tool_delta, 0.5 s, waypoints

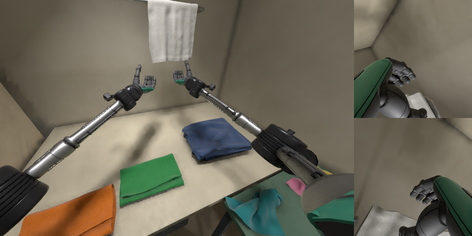R 38 125 704, -17 -65 74, -33 75 58, 61, tips 15 9 124, 21 85 126, 4 85 125, -13 84 122, -27 87 109. L -160 136 605, 5 -65 76, -25 -74 -62, 60, tips 15 -9 124, 21 -84 125, 4 -85 125, -13 -84 122, -27 -87 109. Base. Head -17 29. Camera 1362, 1 55 84, 100 -2 0

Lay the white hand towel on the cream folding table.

R500501500500500500501t500500500i500500500m500500500r500500500 L501499500500500500501t500499500i500500500m500500500r500500500 B512496475 E500500
